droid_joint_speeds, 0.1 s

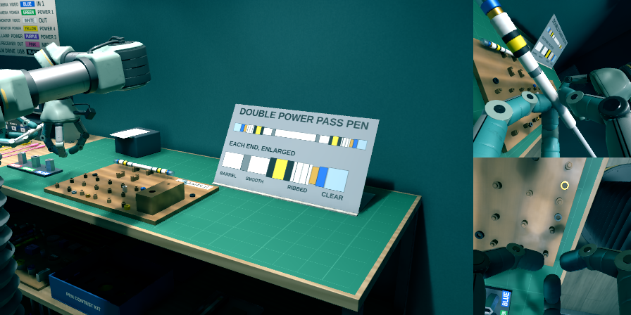R joints 98 17 -93 105 -117 106 72, 440 -12 113, 1 0 -100, -96 29 -1, 19, tips 0 -18 133, 15 9 133, -15 9 133. L joints 71 71 -101 125 -108 -22 5, 461 147 150, 52 -86 -1, 0 -1 100, 5, tips 0 16 147, 5 -6 143, -6 -6 143. Torso joints 289. Base. Camera -281 -974 446, 82 50 -29, 52 -85 0

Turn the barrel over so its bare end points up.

[-0.21, 0.10, -0.22, 0.11, -0.16, -0.30, -0.47, 0.87, 0.000, 0.000, 0.000, 0.000, 0.000, 0.000, 0.000, 0.000, 0.000, 0.19, -0.02, -0.23, -0.01, 0.05, -0.05, 1.95, 1.00, 0.000, 0.000, 0.000, 0.000, 0.000, 0.000, 0.000, 0.000, 0.000, 0.000, 0.000, 0.000, 0.00]
